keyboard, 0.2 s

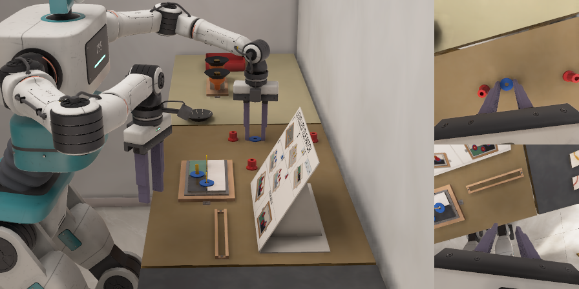R -153 711 1433, 0 100 0, -41 0 -91, 51. L 105 810 2000, -1 100 0, 100 1 -10, 36. Base. Camera 822, 0 39 92, 100 1 0

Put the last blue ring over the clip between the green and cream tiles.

L> s1 x6
